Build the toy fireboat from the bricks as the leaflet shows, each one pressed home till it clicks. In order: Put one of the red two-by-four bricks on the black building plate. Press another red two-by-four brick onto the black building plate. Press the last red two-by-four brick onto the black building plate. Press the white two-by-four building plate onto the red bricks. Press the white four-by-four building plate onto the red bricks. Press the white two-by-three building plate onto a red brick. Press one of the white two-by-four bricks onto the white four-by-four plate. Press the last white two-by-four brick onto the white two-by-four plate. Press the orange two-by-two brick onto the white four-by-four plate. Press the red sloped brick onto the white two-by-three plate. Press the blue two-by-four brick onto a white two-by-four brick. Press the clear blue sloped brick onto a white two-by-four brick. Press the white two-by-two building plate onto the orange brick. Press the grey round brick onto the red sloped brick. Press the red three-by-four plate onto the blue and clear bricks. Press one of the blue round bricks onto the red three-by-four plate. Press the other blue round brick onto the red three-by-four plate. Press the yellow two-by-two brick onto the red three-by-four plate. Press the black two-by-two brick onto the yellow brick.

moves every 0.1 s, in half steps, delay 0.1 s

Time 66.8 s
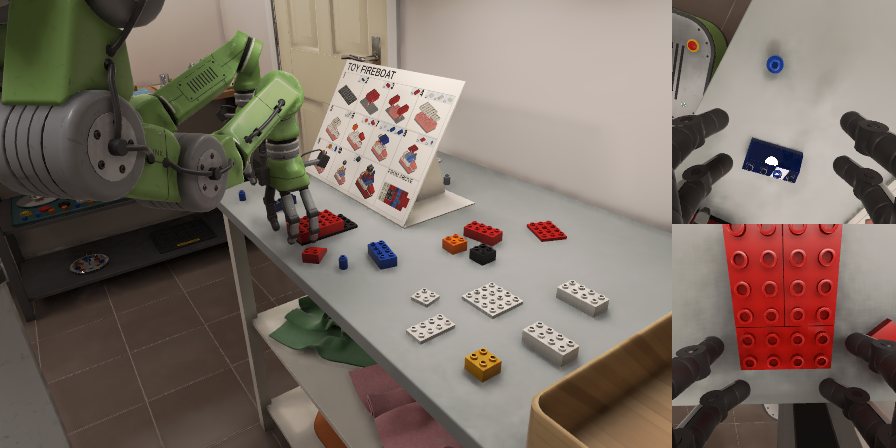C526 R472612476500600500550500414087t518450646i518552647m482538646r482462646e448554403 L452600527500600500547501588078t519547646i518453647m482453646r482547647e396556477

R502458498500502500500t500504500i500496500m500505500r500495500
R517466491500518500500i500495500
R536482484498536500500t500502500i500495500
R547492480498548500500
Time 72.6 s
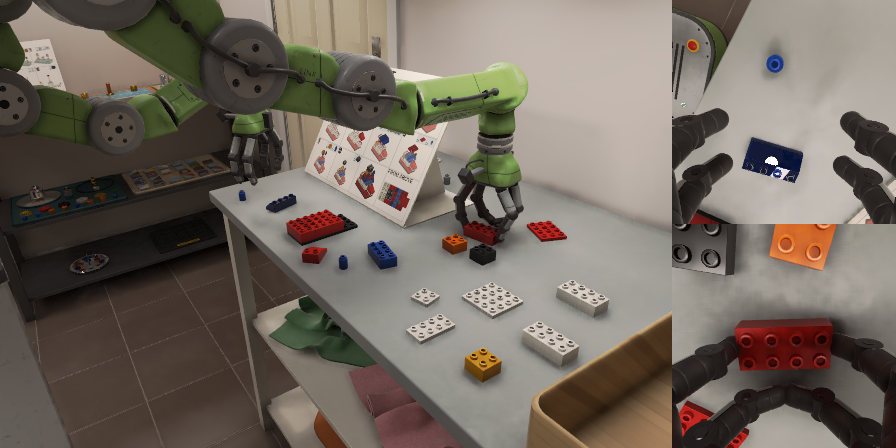C526 R566614469500600500435500576057t518464646i518537646m482506639r482494639e502537426 L452600526500600500547500588078t519547646i518453647m482453646r482547647e396556476

R498460498t500529492i500459487m500493497r500506497
R495458497
R497464496t500528492i500461487m500494497r500505497
R498476498t500527493i500461488m500495498r500504498
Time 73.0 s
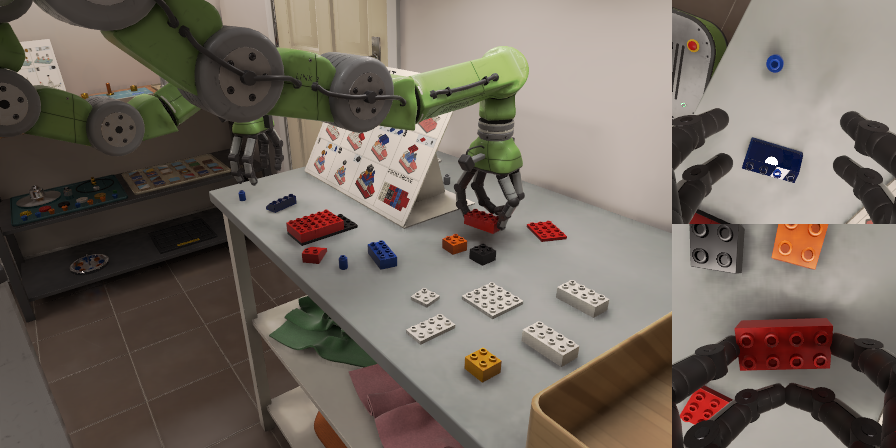C526 R566607469500600500435500576057t518464646i518537646m482506640r482494640e501538425 L452600526500600500547501588078t519547646i518453647m482453646r482547647e396556476

Ri500462488
Rm500496498r500504498
Rt500526493
hold
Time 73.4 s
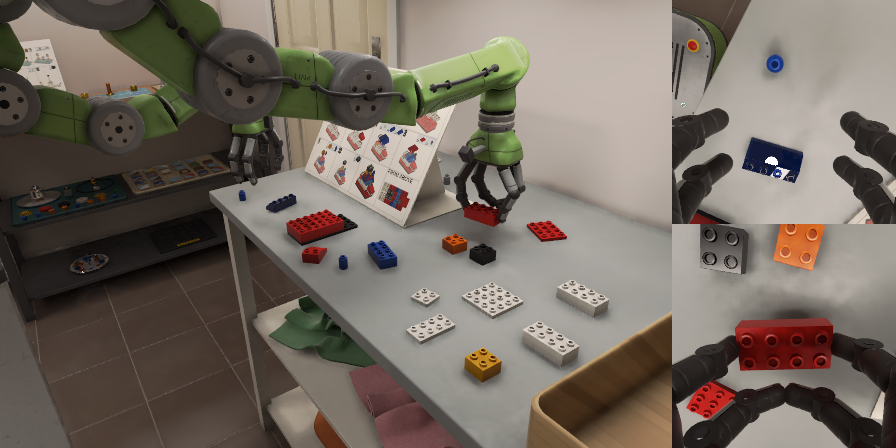C526 R566604469500600500435500576057t518464646i518537646m482506640r482494640e501537425 L452600526500600500547501588078t519547646i518453647m482453646r482547647e396556477

hold
R496496499
R496494499
hold
hold
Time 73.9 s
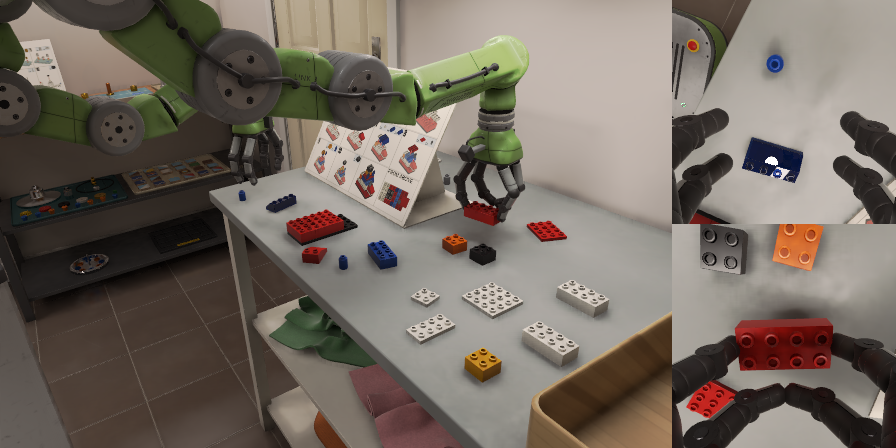C526 R565604469500600500435500576057t518464646i518537646m482506640r482494640e501537425 L452600526500600500547500588078t519547646i518453647m482453646r482547647e396556476

hold
R472498490
R444496481500502500500
R421498476500506500500
R405496479500508500500
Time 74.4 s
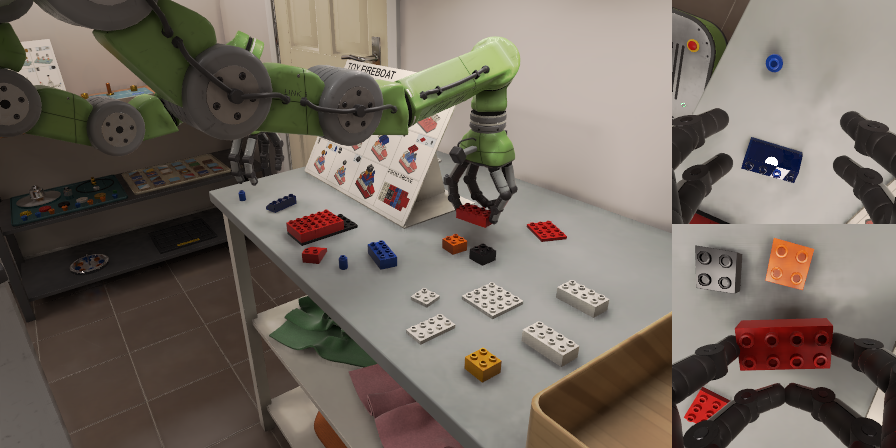C526 R560604467500600500435500576057t518464646i518537646m482506640r482494640e496543422 L452600527500600499547501588078t519547646i518453647m482453646r482547647e396556477

R399498486498506500500
R398498496498506502500
R398500510498508502500
R401500524498508502500
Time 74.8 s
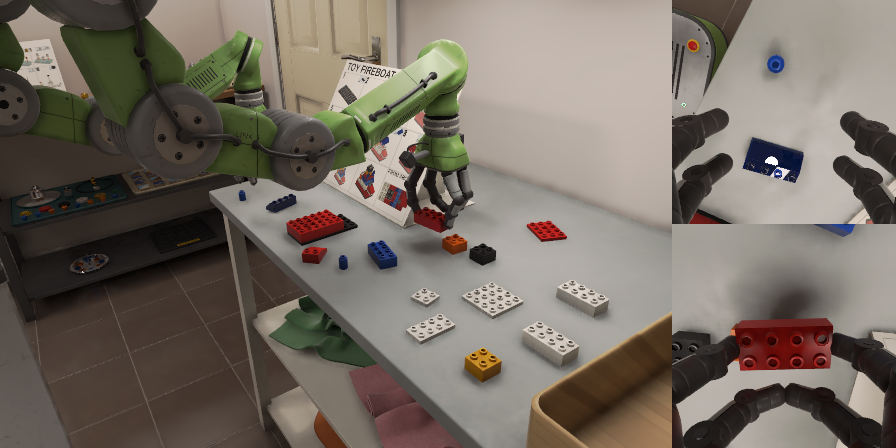C526 R539603464501600500439500580057t518464646i518537646m482506640r482494640e479554416 L452600526500600500547501588078t519547646i518453647m482453646r482547647e396556477

R405500537498506502500
R413498548500506502500
R421498561500508502500
R426500569500508502500
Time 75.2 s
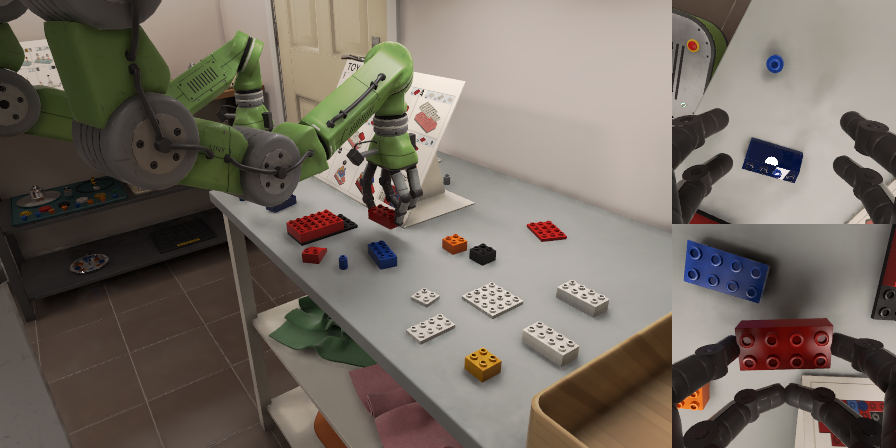C526 R519603472501600500444501583057t518464646i518537646m482506640r482494640e469558415 L452600526500600500547501588078t519547646i518453647m482453646r482547647e396556477

R434500569500506502500
R445500563500506502500
R459502549
R473504535502502502500
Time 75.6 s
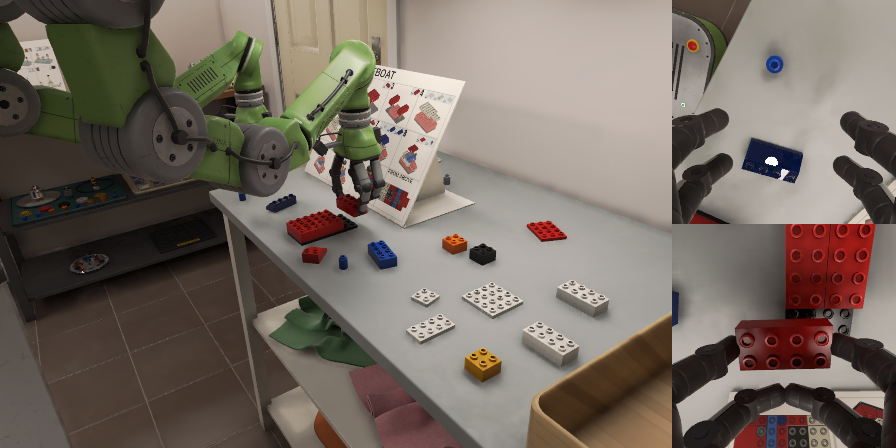C526 R505603487500600499449501586057t518464646i518537646m482506640r482494640e465558423 L452600527500600500547500588078t519547646i518453647m482453646r482547647e396556477

R488504516
R496500503
hold
hold
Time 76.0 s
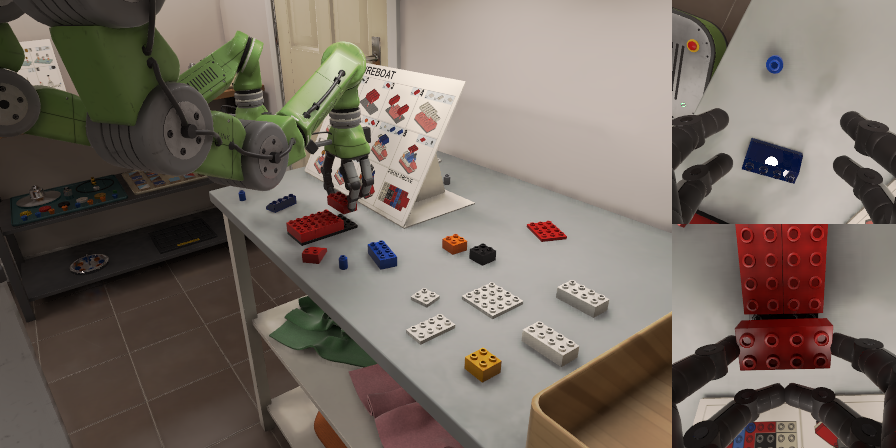C526 R501604492500600500449500586057t518464646i518537646m482506640r482494640e465557426 L452600527500600500547500588078t519547646i518453647m482453646r482547647e396556477

hold
hold
R502500498
hold
hold
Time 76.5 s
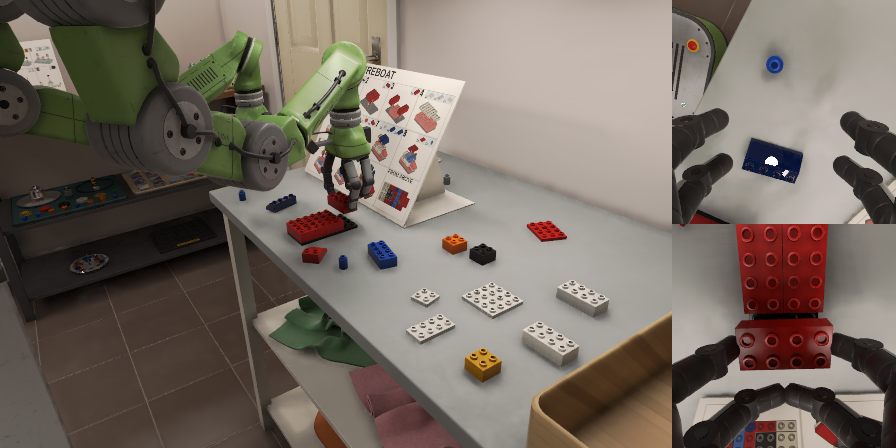C526 R501604492499600500449500586057t518464646i518537646m482506640r482494640e465557426 L452600527500600500547501588078t519547646i518453647m482453646r482547647e396556477

hold
R500502498500502498500
R500508500
R500518500
R497528496
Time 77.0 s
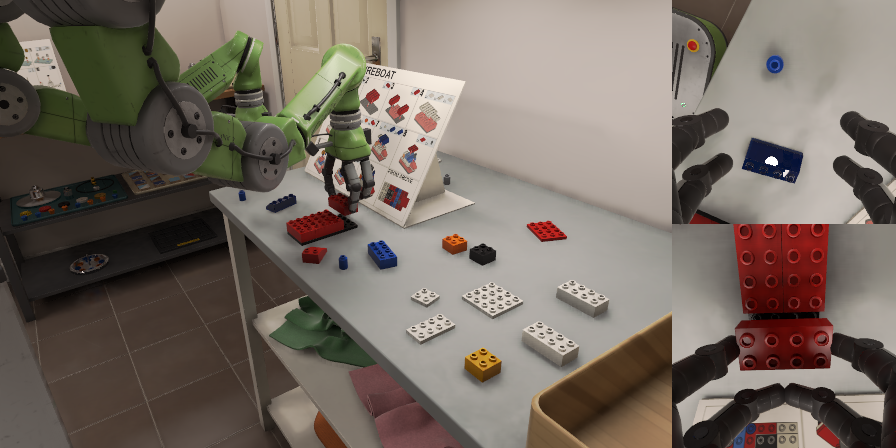C526 R502606492500600500450500587057t518464646i518537646m482506640r482494640e465558426 L452600527500600500547500588078t519547646i518453647m482453646r482547647e396556477

R497524496
R497514496
R497506496
R495504495
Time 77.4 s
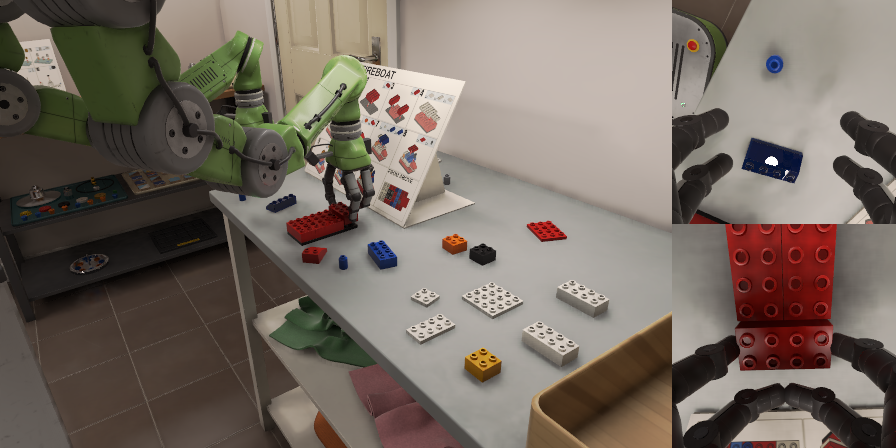C526 R501611492500600500450500587057t518464646i518537646m482506640r482494640e464560425 L452600527500600500547501588078t519547646i518453647m482453646r482547647e396556477

R497502496
R498502498
R500502498
R500502498
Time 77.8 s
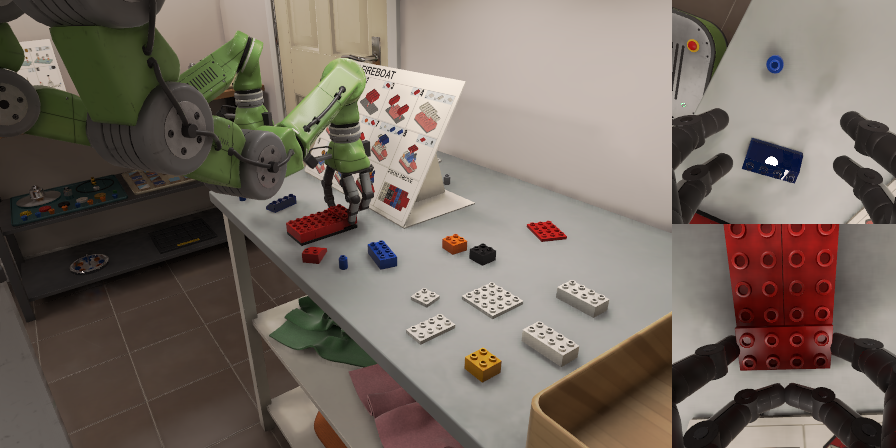C526 R501611492500600500450500587057t518464646i518537646m482506640r482494640e464560425 L452600527500600500547501588078t519547646i518453647m482453646r482547647e396556477

R500502498
hold
hold
R500508498
R500512498
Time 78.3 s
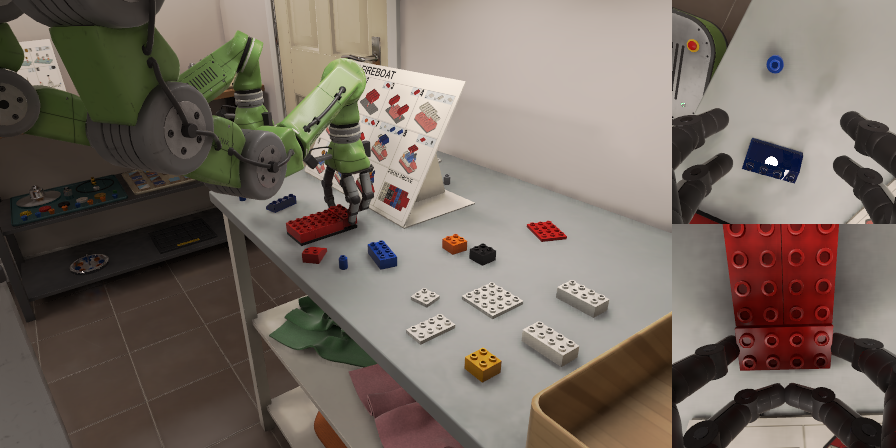C526 R501612492500600500450500587057t518464646i518537646m482506640r482494640e464560425 L452600526500600500547500588078t519547646i518453647m482453646r482547647e396556477

R499516496
R497522494
R497526494
R497530494
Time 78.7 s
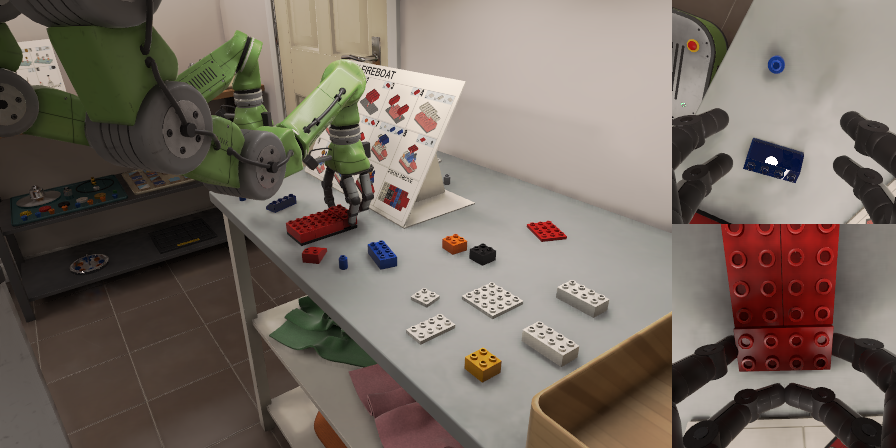C526 R501612492500600500450500587057t518464646i518537646m482506640r482494640e464560425 L451600526500600500547500588078t519547646i518453647m482453646r482547647e396556477

R497534492t500528493m500495498
R496534490500500498500
Rt500529492i500462489m500494497r500506497
hold
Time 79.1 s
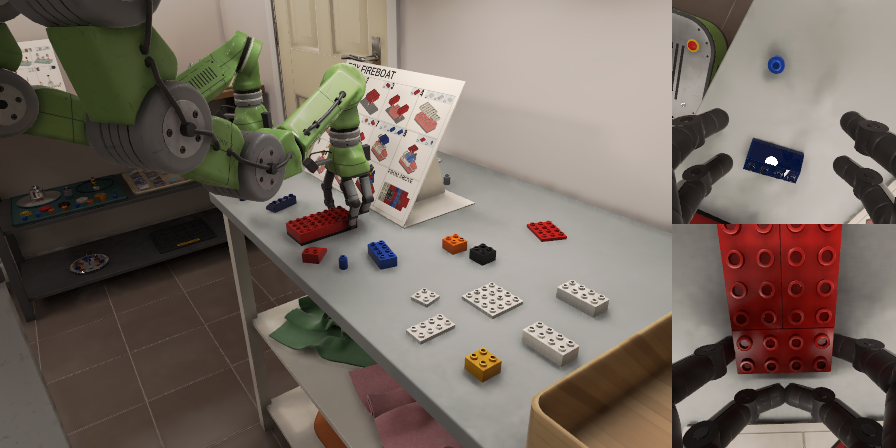C526 R501614492501600501450500587057t518464646i518537645m482506640r482494640e464561425 L451600526500600500547500588078t519547646i518453647m482453646r482547647e396556477

hold
R497522492t500515498i500479497m500497499r500503499
R497516494t500499500i500499500m500500501r500500501
R497510496i500500501m500501500r500499500
R498502498t500498500i500501500m500502500r500498500
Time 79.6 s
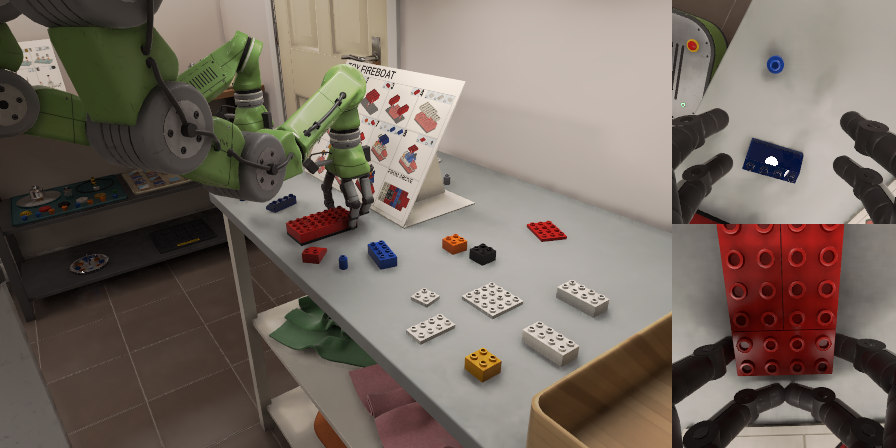C526 R501615492500600500450500587060t518463646i518538645m482507641r482493640e464561425 L452600527500600500547500588078t519547646i518453647m482453646r482547647e396556477

R500490498t500498500i500501500r500498499
R498490498t500498500i500501500m500503500r500497500
R498492498t500492500i500508500m500517504r500483504
R498494498t500487500i500513501m500531506r500469506
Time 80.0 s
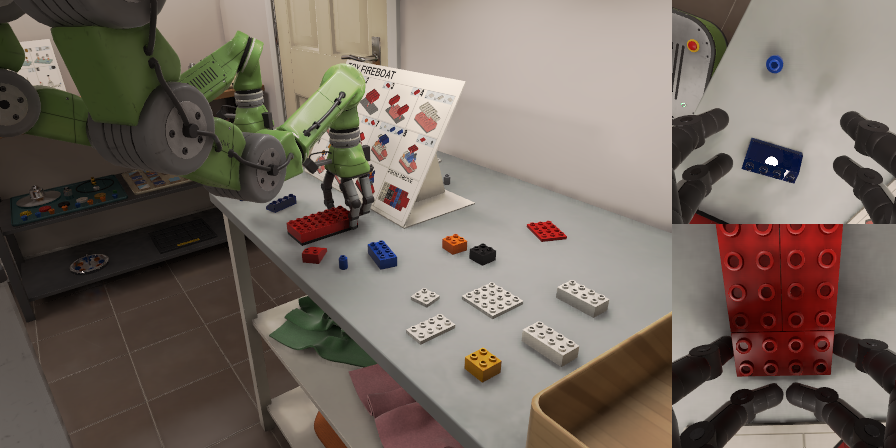C526 R501614492501600500450500587064t518460646i518540646m482510640r482491640e464561424 L452600526500600500547501588078t519547646i518453647m482453646r482547647e396556477

R500494498t500490500i500511500m500532505r500468505
R500490498t500496500i500505500m500523502r500476502
R500470498t500501500i500499500m500513501r500487501e503482504 Le502502502
R498454498t500503500i500497500e503486504 Le500494500
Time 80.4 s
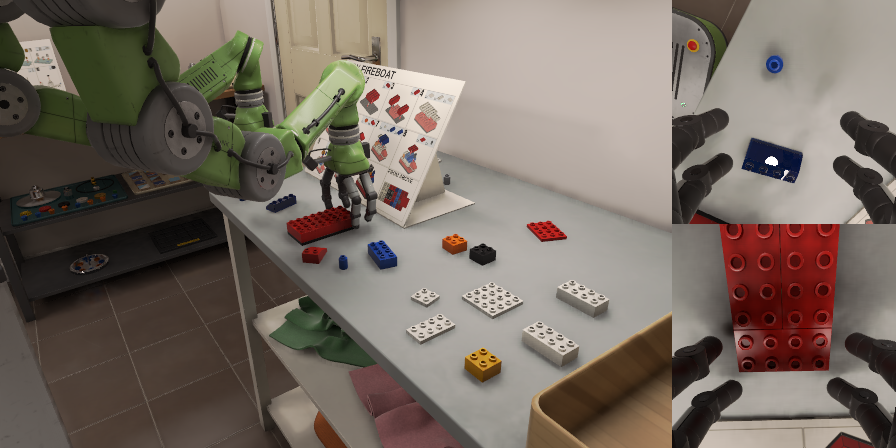C526 R501612492501600500450500587086t518449646i518551646m482542646r482457646e464561424 L452600527500600499547501588078t519547646i518453647m482453646r482547647e396556477

R498468498t500504500i500496500m500503500
R500490498
Rt500501500
hold
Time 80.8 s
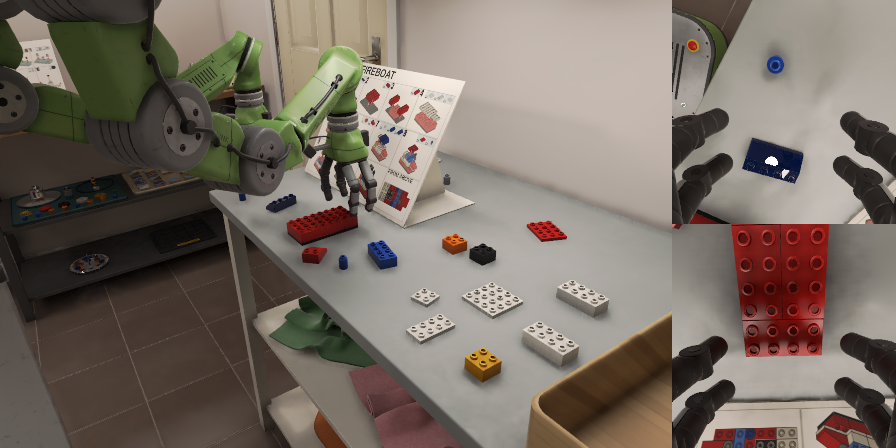C526 R501606492501600500450500587078t518453646i518548646m482547647r482454647e464559425 L451600526500600500547500588078t519547646i518453647m482453646r482547647e396555476

Rr500499500
Rt500496501i500504501m500504501r500495501
R498498498t500488502i500512502m500513502r500487502
Rt500478501i500520501m500521501r500479500
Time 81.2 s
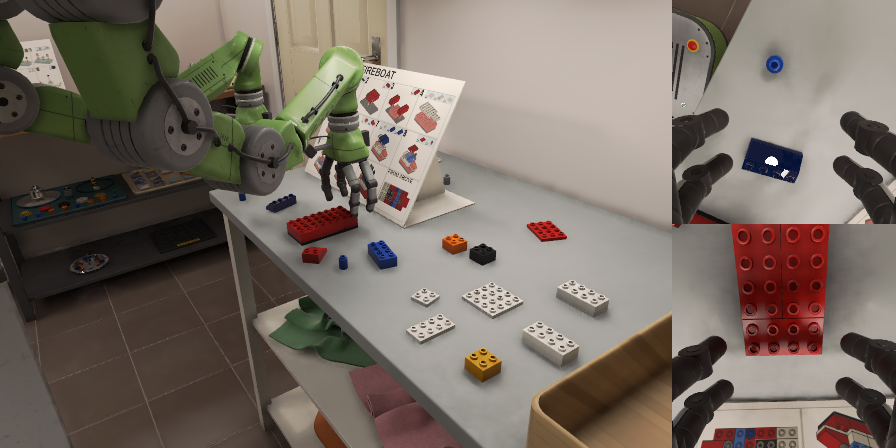C526 R501606492501600500450500587083t518450647i518549647m482549647r482451647e464559425 L452600527500600500547501588078t519547646i518453647m482453646r482547647e396555476

Rt500481500i500520500m500521499r500478499
Rt500486498i500515498m500515498
Rt500494499i500508499
Rt500496499
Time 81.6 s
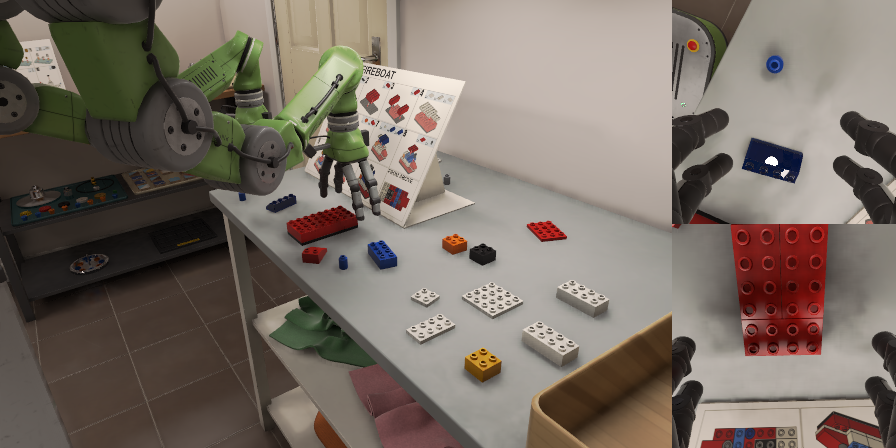C526 R501606492501600500450500587126t518428647i518572647m482572647r482427647e464559425 L452600527500600500547501588078t519547646i518453647m482453646r482547647e396555476

hold
R501498494t500506500i500497500m500497500r500503500
R506494473t500514500i500491500m500491500r500508500
R510490450i500489500m500488500r500511500
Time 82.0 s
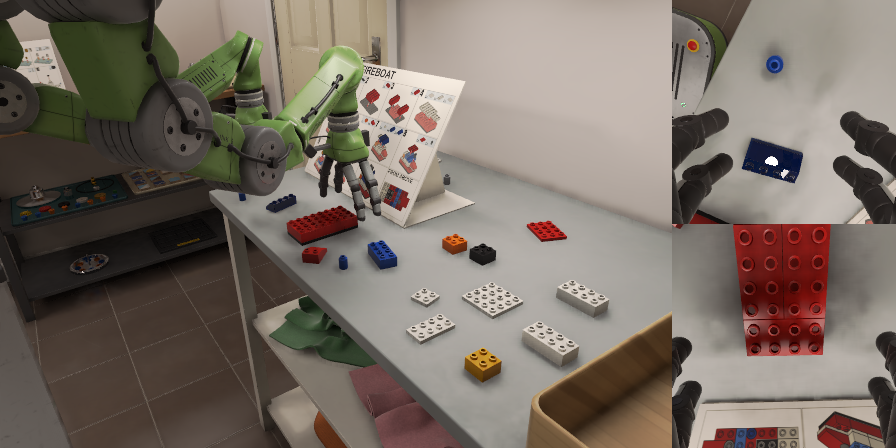C526 R501606491501600500450500587126t518429647i518572647m482571647r482428647e464559425 L452600527500600499547501588078t519547646i518453647m482453646r482547647e396555476

R516490424t500509500i500489500m500489500r500511500
R522494407t500506500i500489500m500489500r500511500
R523498403i500489500m500489500r500510500
R523500403t500504500i500489500m500489500r500511500
